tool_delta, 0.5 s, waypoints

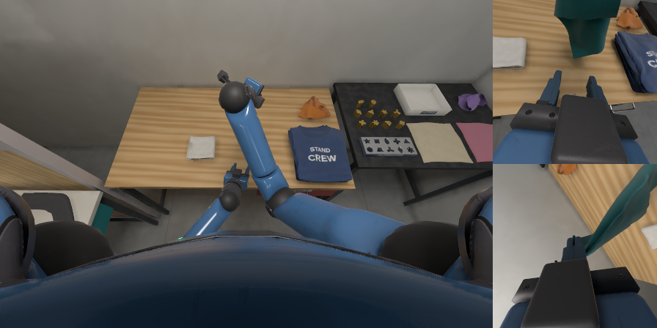R 34 481 514, 28 64 72, -45 75 -49, 3. L -22 771 373, 19 52 83, 98 0 -22, 51. Base. Head 0 63. Camera 1742, 0 89 46, 100 0 0

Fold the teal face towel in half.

R484505502505511512497 L505510504519506491500 B500500500
